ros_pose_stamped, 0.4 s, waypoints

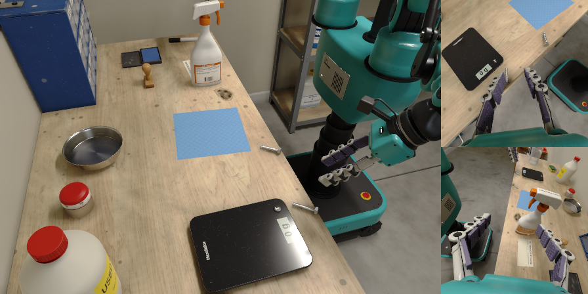R 476 -154 248, 2 82 -57, 100 -2 1, 100. L 432 510 113, 48 -35 -80, -55 -84 3, 44. Camera 777 891 615, -19 -70 -69, -96 27 0
right_pose: {position: {x: 0.4759, y: -0.1536, z: 0.2481}, orientation: {x: -0.632, y: -0.623, z: -0.332, w: 0.320}}
right_gripper: {position: 0.0996}
left_pose: {position: {x: 0.4322, y: 0.5098, z: 0.1134}, orientation: {x: 0.911, y: -0.266, z: 0.296, w: 0.104}}
left_gripper: {position: 0.0443}

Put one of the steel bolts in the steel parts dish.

right_pose: {position: {x: 0.4744, y: -0.1545, z: 0.2481}, orientation: {x: -0.631, y: -0.623, z: -0.330, w: 0.323}}
left_pose: {position: {x: 0.4565, y: 0.5388, z: 0.0792}, orientation: {x: 0.905, y: -0.327, z: 0.256, w: 0.094}}
